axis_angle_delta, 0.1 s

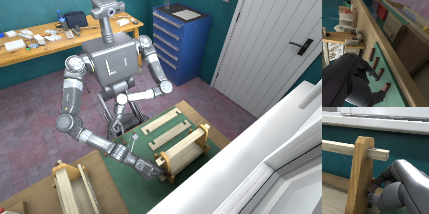R 702 -119 107, 38 61 -69, 87 2 50, 0, tips 15 36 124, 16 58 125, 7 45 62, -10 43 56, -22 41 51. L 366 -191 48, 61 3 -79, -5 100 0, 14, tips 15 -26 125, 15 -67 125, 7 -43 74, -10 -41 66, -21 -39 60. Base. Camera 908 -284 880, -52 39 -75, 59 81 1

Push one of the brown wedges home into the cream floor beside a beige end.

right position: -0.3 0.1 -0.7; gripper: 0.0; thumb: 0.1 1.0 -0.3; index: 0.2 -0.9 -0.4; middle: 0.0 0.0 0.0; ring: 0.0 0.0 0.0; little: 0.0 0.0 0.0
left position: 0.5 0.0 -0.6; gripper: 1.4; thumb: 0.0 0.1 0.0; index: 0.0 0.0 0.0; middle: 0.0 0.0 0.0; ring: 0.0 0.1 0.0; little: 0.0 0.0 0.0
base: 0.0 0.0 0.0
